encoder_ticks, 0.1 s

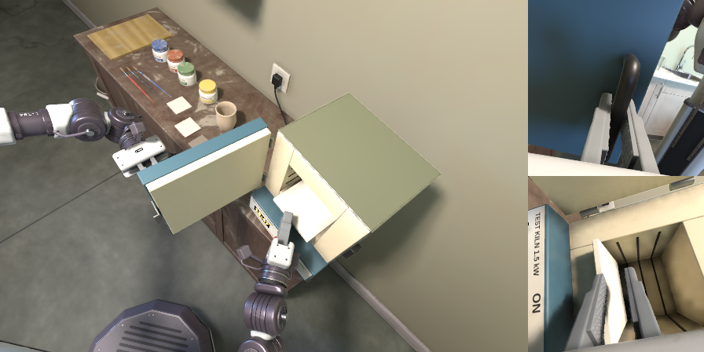R joints -30 43 -3 130 24 -20 121, 475 -367 182, 100 -6 -6, 6 -1 100, 24. L joints 76 20 -101 70 -16 78 -126, 445 -76 230, -65 -76 0, -76 65 0, 13. Torso joints 742. Camera 199 -294 798, 51 1 -86, 19 -98 11
1710,2535,2016,3531,2327,1819,3420,24,2910,2270,899,2845,1870,2931,614,13,742

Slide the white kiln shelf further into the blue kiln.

1730,2556,2024,3503,2312,1822,3455,24,2906,2282,904,2857,1870,2918,615,0,742
